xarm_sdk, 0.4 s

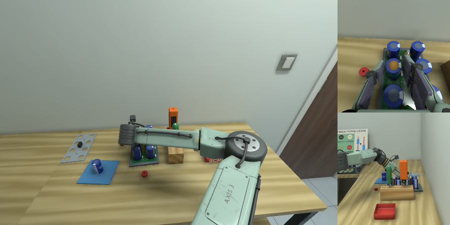R 828 -13 75, 76 -10 -64, -13 -99 0, 42. Base. Camera 243 -24 553, 82 -23 -52, -27 -96 0
arm.set_servo_cartesian([827.9, -13.4, 75.5, 179.9, -50.0, -7.3])
arm.set_gripper_position(301)
base.move(0.0, 0.0, 0.0)

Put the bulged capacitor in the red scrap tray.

arm.set_servo_cartesian([827.9, -13.4, 74.6, 179.9, -50.0, -7.3])
arm.set_gripper_position(173)
base.move(-0.1, 0.0, 0.0)
